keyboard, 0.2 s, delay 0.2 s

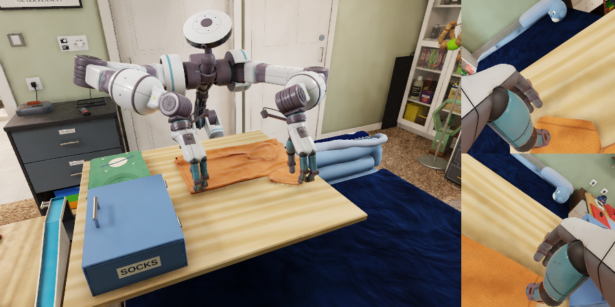R -119 502 779, 0 100 0, 36 -1 -93, 44, tips 22 25 153, 30 90 154, 6 90 155. L 214 507 818, -1 100 1, -36 -1 93, 44, tips 21 -26 153, 30 -90 154, 6 -90 154. Base. Camera 1407, -1 46 89, 100 2 0

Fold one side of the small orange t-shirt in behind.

R> f5 s1 x1 L> d1 f5 s2 x1
